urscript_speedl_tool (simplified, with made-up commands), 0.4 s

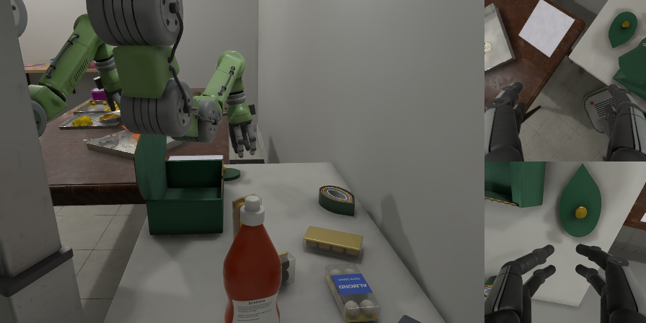R 3 381 1099, 15 99 -2, -27 6 96, 32, tips 18 -24 146, 18 24 146, -18 24 146, -18 -24 146. L -351 266 1114, 15 94 30, 59 16 -79, 126, tips 18 74 147, 18 -74 147, -18 -74 147, -18 74 147. Base. Camera 473, 0 36 93, 100 1 0

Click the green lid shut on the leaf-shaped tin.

right: speedl(in_tool([0.112, 0.044, 0.056, 0.00, -0.05, 0.73]), a=5)
right: rq_move(189)
right: set_thumb([0.000, 0.000, 0.000])
right: set_index([0.000, 0.000, 0.000])
right: set_middle([0.000, 0.000, 0.000])
right: set_ring([0.000, 0.000, 0.000])
left: speedl(in_tool([-0.001, -0.001, 0.000, 0.00, 0.00, 0.00]), a=5)
left: rq_move(0)
left: set_thumb([0.000, 0.000, 0.000])
left: set_index([0.000, 0.000, 0.000])
left: set_middle([0.000, 0.000, 0.000])
left: set_ring([0.000, 0.000, 0.000])
set_base([0.000, 0.000, 0.000])
